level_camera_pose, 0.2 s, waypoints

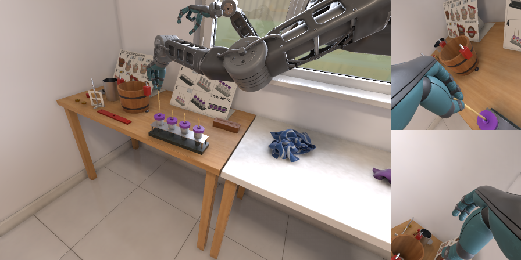R -45 65 1048, -57 80 17, -77 -59 24, 60, tips 15 9 124, 24 84 126, 7 84 125, -10 40 66. L -155 300 820, -4 100 2, 61 4 -79, 0, tips 16 -38 124, 21 -51 124, 7 -49 125, -10 -41 59. Base. Camera 562, 3 54 84, 100 -6 0
R489516512443580517423441524060t500500500i500500500m500500500r500500500 L461575455496600502561504421000t500500500i500500500m500500500r500500500 B500500500

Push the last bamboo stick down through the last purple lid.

R489516512443580517423441524059 L461576454493600504561507421000t501496499i500503499
